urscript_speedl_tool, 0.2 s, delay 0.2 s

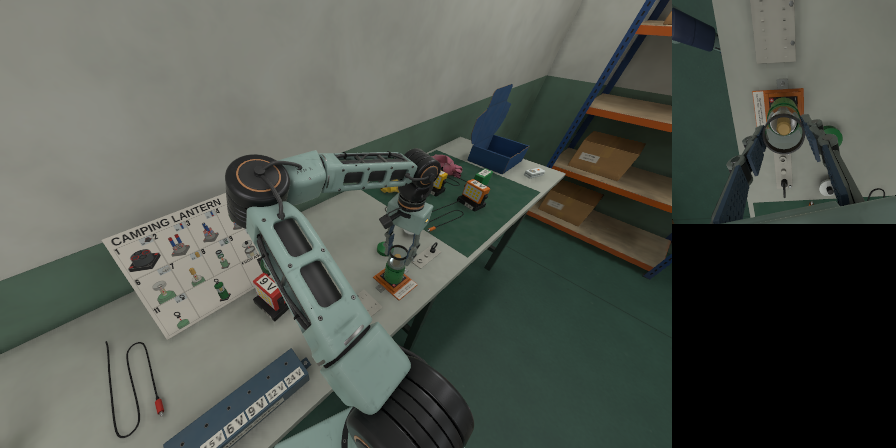R 183 563 507, 0 100 1, -78 -1 63, 52. Base. Camera 692, 0 66 75, 100 0 0

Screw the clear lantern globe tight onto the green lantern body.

speedl(in_tool([0.000, 0.000, 0.000, 0.00, 0.00, 0.00]), a=5)
rq_move(138)
set_base([0.000, 0.000, 0.00])
